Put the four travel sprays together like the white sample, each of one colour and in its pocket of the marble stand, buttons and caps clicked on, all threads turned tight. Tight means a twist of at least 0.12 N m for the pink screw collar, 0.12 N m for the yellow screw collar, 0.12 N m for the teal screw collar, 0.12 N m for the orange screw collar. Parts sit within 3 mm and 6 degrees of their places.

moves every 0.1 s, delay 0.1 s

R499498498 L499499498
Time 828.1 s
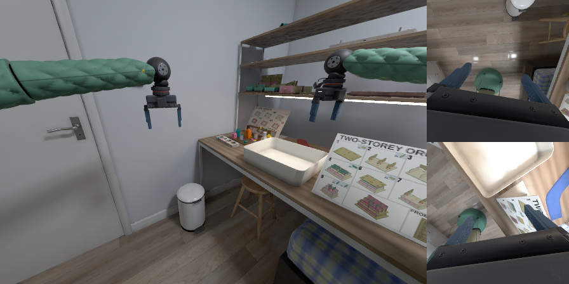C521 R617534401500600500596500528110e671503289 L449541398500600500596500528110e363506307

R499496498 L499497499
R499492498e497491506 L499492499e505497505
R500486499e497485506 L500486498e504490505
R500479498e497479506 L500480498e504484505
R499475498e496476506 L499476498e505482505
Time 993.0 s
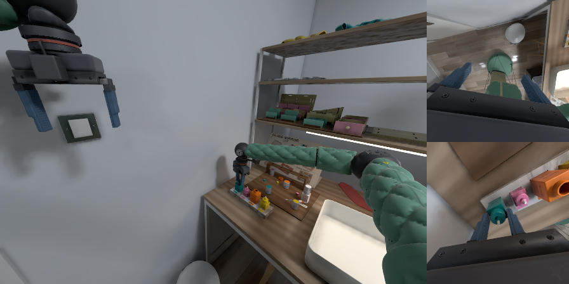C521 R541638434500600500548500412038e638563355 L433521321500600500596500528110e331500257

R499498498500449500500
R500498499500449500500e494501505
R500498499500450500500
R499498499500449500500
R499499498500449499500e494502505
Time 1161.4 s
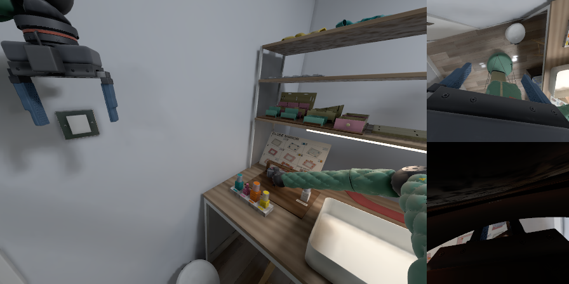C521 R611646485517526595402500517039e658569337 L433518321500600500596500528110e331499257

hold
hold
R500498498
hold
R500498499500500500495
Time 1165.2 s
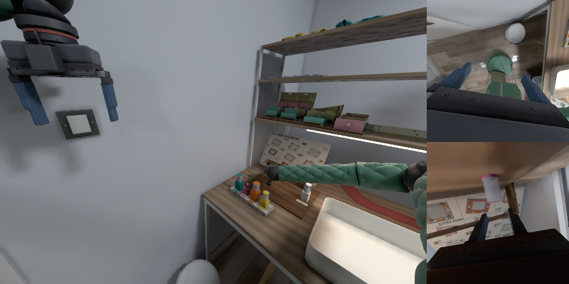C521 R608634470540542582410499544044e660562334 L433517321500600500596500528110e331499257

R501499497473518517500
R500500496474519520500
R498498495475519522500
R497497495476519523500e477495522
R496496496478519525500
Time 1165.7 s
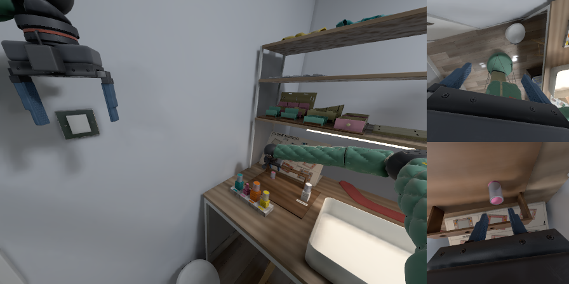C521 R609634469537585537430499572044e653557342 L433517321500600500596500528110e331499257

R495496496481519525500
R495498497483518525500
R495500498487516523500
R496507498492510514500
R498514498497503505500
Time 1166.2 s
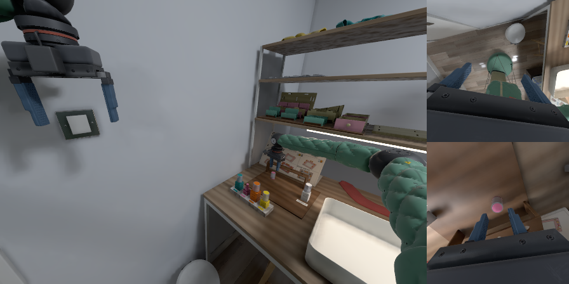C521 R607635468502600501456500590044e647559348 L433518321500600500596500528110e331499257

R498511499
R500504498e492503507
Re492500507
hold
hold
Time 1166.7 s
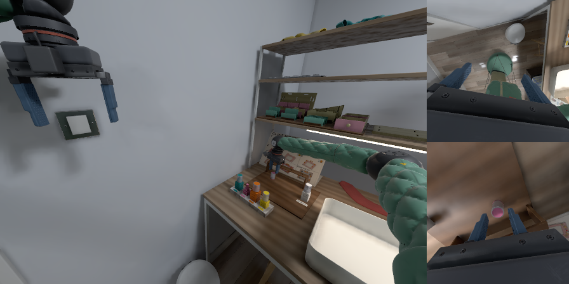C521 R606639468500600500457500590044e646560349 L433518321500600500596500528110e331499257

hold
R500507499
R500514499
R500517499
R500514499
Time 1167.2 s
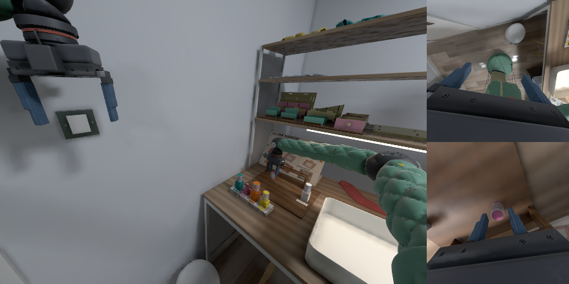C521 R606643468500600500457500590044e645562349 L433517321500600500596500528110e331499257

R499508498
hold
hold
R500497498500501500479
hold
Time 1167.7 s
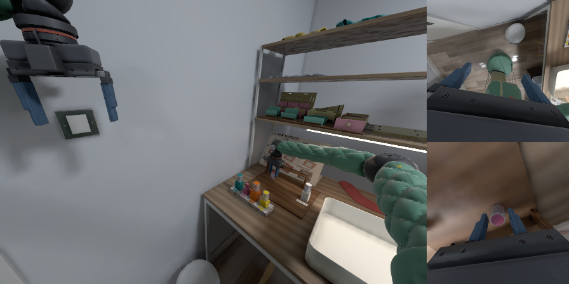C521 R606646468500600500457500590044e645564349 L433517321500600500596500528110e331499257

hold
R499498499
hold
R499497499501500500493
hold
hold
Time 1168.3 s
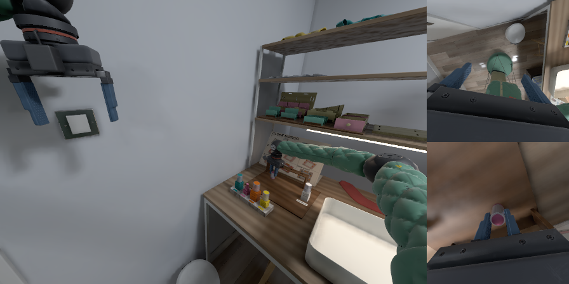C521 R606646468500600500458500591028e645564349 L433517321500600500596500528110e331499257

hold
R498487497
R494476494499503501500e496492503 Le501502506
R482470484499510502500
R469472473499516504500
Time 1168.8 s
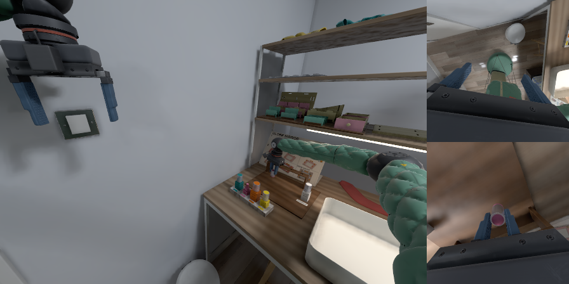C521 R605641466499600500461500592028e646562348 L433517321500600500596500528110e331499257

R461475465499521505500
R457478462498523506500e510496490
R455481462498524507500e508496492
R456483463499524507500e507496493
R455484462500524506500e508497491
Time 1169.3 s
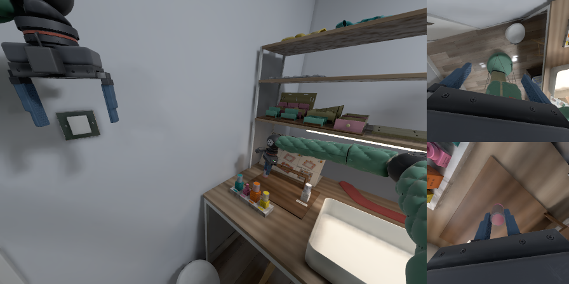C521 R584630448489599501500499600028e654558341 L433518321500600500596500528110e331499257

R456483462501524506500e508498491
R455483462501524506500e506498493
R456483463501524507500
R457486464502523506500
R463489469502521505500
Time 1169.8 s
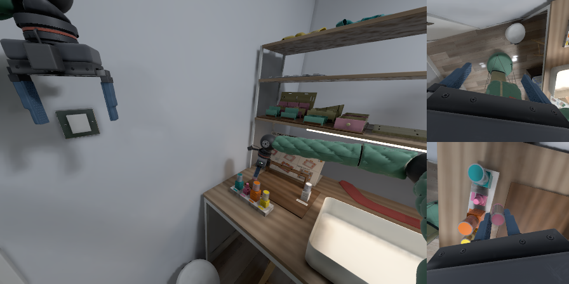C521 R561621429481598510543499590028e660555334 L433517321500600500596500528110e331499257

R474498479501514503500
R486506488501507502500
R495506495
R499502498
hold
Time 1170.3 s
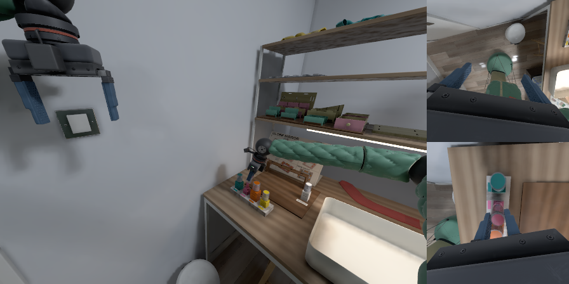C521 R552622421479597516559500581028e661556333 L433517321500600500596500528110e331499258

hold
hold
R500506498
R500514498e495501506
R500517499
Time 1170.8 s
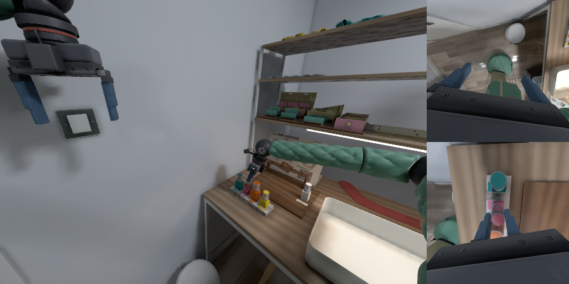C521 R552624421479597515559500581028e661557333 L433517321500600500596500528110e331499258

R499514499
R500510498
R499503499
hold
R498499500
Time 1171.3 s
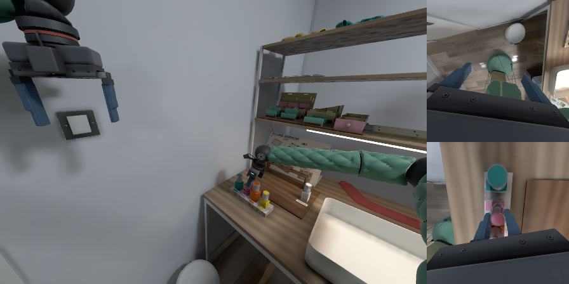C521 R551631421479597516559500581030e661559334 L433518321500600500596500528110e331499257

R497499501
R497499501
R498499500499500499500
R498500500498500498500
R497501501496500494500
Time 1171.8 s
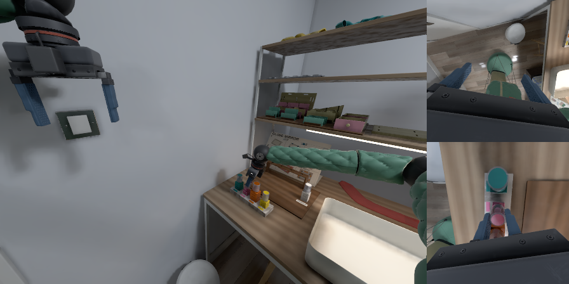C521 R551631422480597514559500581030e660559335 L433518321500600500596500528110e331499258

R497501501494500491500
R496502500493500490500
R497503500493501491500
R499502499496500494500
R500498499499500497500
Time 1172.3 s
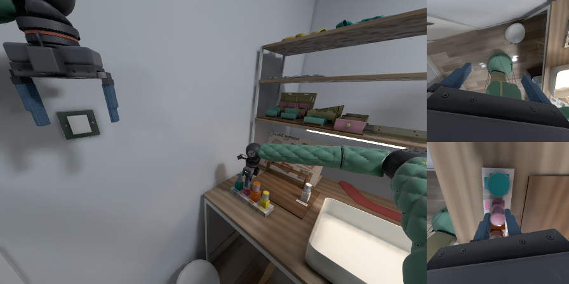C521 R550633422495600503559501581030e652557343 L433518321500600500596500528110e331499257

hold
hold
R499504499499500498500
R498511499497500496500
R498515499e487503512
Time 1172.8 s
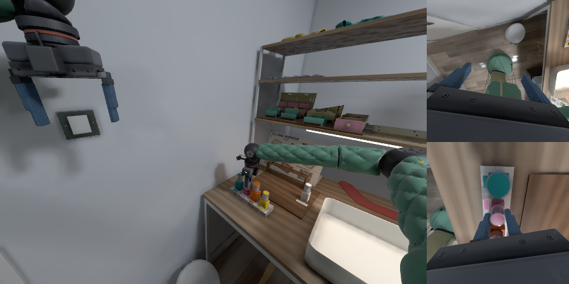C521 R550634423498600502559500581030e650556345 L433518321500600500596500528110e331499258

R500514499e491501508
R500515498e495505505
hold
hold
hold
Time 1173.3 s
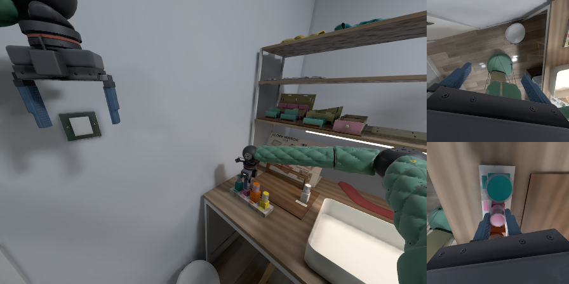C520 R550637424500600501559499581031e648557348 L433519322500600500596500528110e331500259

R500507498
R500501498
R500497498
R500493498
hold
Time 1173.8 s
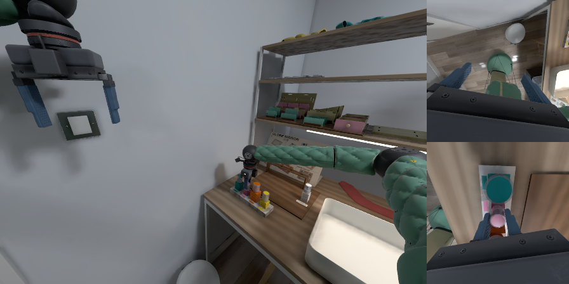C521 R550637423500600500559500581030e648557346 L433519322500600500596500528110e331499258

hold
R499497498
hold
hold
R500500499
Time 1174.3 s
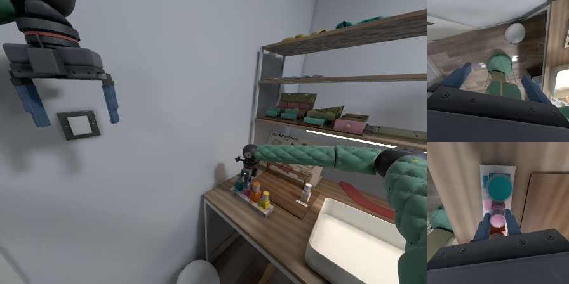C521 R550636422500600500559500581030e649557346 L433518321500600500596500528110e331499257

R500502499500500500510
R500501499500500499509
hold
R499498499500500500500
hold
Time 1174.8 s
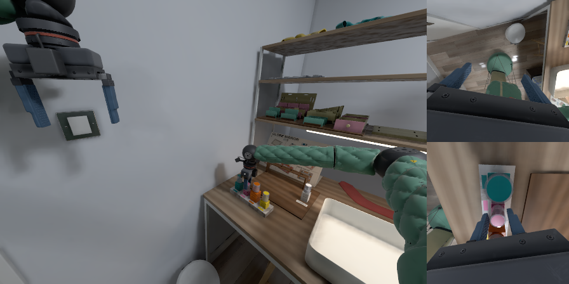C521 R550637422500600500559500581039e648557347 L433518321500600500596500528110e331499257

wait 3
R499484499
R497471496
R486468481e495489503
R473476463e494490504
R463488452e490495508
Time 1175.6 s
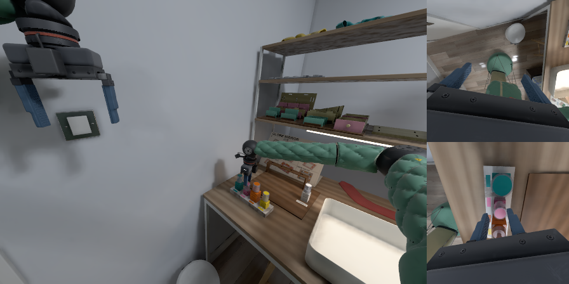C521 R547628420500600500559500581039e649554345 L433518321500600500596500528110e331499257

R461500449e489500510
R461507449e486503513
R464509453e483503515
R472511464e483501514
R483512478e489506510
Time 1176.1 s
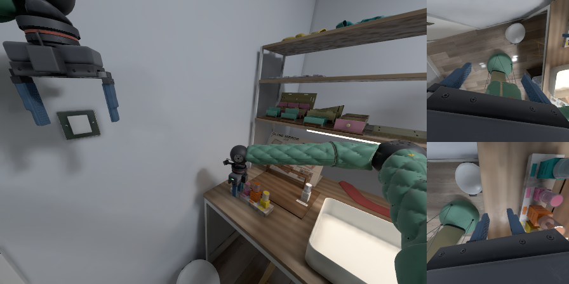C521 R528628394500600500559500581039e645552349 L433518321500600500596500528110e331499258

R493506490e493504506
Re495501504
R500499498
hold
hold
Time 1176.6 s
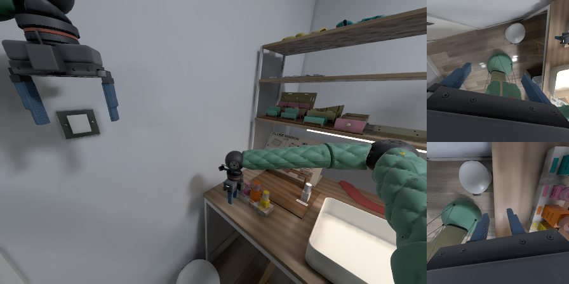C521 R524630389500600500559500581039e642552351 L433517321500600500596500528110e331499258

hold
R500499499
hold
R500499499
hold
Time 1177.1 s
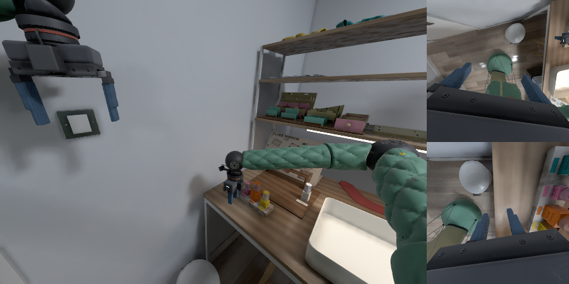C521 R524631389500600500559500581039e643552351 L433517321500600500596500528110e331499258

hold
hold
hold
hold
hold
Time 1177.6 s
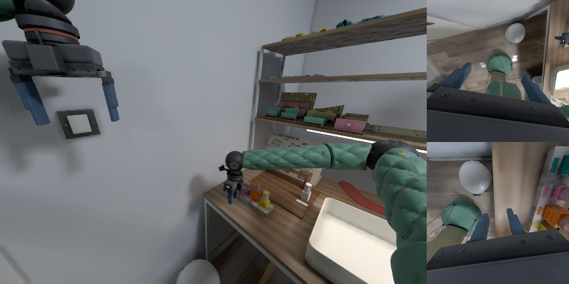C521 R524631389500600500559500581039e643552351 L433517321500600500596500528110e331499258

done
